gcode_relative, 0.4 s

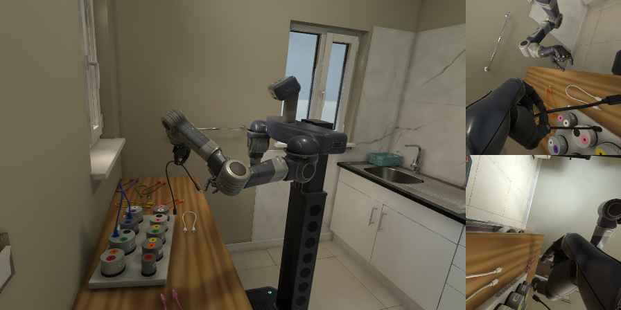R 342 -166 982, 61 58 -54, -69 72 0, 19, tips 15 23 124, 15 70 125, 6 44 74, -10 40 66, -22 39 59. L 510 -11 1170, 21 -15 -97, 58 82 0, 0, tips 18 -40 107, 19 -53 109, 7 -45 63, -10 -43 56, -22 -42 51. Base. Camera 604 1044 1504, -28 -92 -26, -96 28 6

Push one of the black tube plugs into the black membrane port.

T1 G91 G1 X0.0 Y0.0 Z0.0 A0.0 B0.0 C0.0 S18.2
T2 G91 G1 X0.0 Y0.0 Z0.0 A0.0 B0.0 C0.0 S0.5
